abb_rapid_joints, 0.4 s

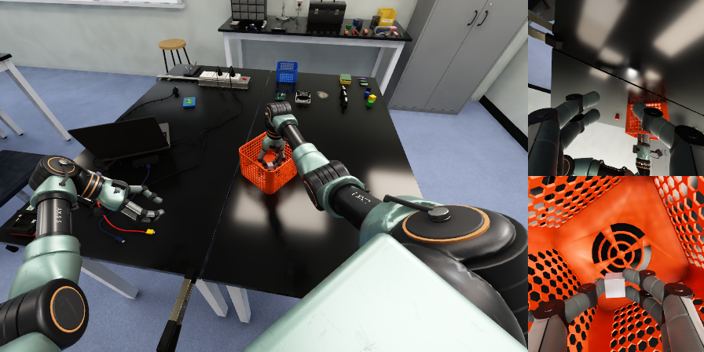R joints 45 23 49 -159 94 -86, 621 -439 73, 5 7 -100, -31 -95 -8, 17, tips 0 -19 145, 12 15 146, -12 16 146. L joints 55 -10 41 -144 105 0, 603 -9 160, -26 -62 -74, 95 -30 -9, 38, tips 0 29 146, 12 -27 147, -12 -27 147. Torso joints 849. Camera 120 -48 699, 55 -39 -74, -58 -81 0
T_ROB_R: MoveAbsJ [45.2,23.2,49.3,-159.2,94.4,-86.2], vmax, fine, tool0;
T_ROB_R: g_MoveTo 17.2;
T_ROB_R: Set_thumb [0.0,-18.6,145.0];
T_ROB_R: Set_index [11.5,15.5,146.3];
T_ROB_R: Set_middle [-11.5,15.8,146.1];
T_ROB_L: MoveAbsJ [55.1,-9.9,40.7,-143.6,104.6,0.1], vmax, fine, tool0;
T_ROB_L: g_MoveTo 38.3;
T_ROB_L: Set_thumb [0.0,28.5,145.9];
T_ROB_L: Set_index [11.5,-27.0,146.8];
T_ROB_L: Set_middle [-11.5,-26.7,146.8];
Set_torso [848.5];

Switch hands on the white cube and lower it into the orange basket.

T_ROB_R: MoveAbsJ [45.5,21.9,41.1,-160.4,86.5,-88.2], vmax, fine, tool0;
T_ROB_R: g_MoveTo 2.7;
T_ROB_R: Set_thumb [0.0,-6.6,140.8];
T_ROB_R: Set_index [11.5,5.6,143.0];
T_ROB_R: Set_middle [-11.5,6.2,142.9];
T_ROB_L: g_MoveTo 38.2;
T_ROB_L: Set_thumb [0.0,28.6,145.9];
T_ROB_L: Set_index [11.5,-27.4,146.7];
T_ROB_L: Set_middle [-11.5,-27.2,146.8];
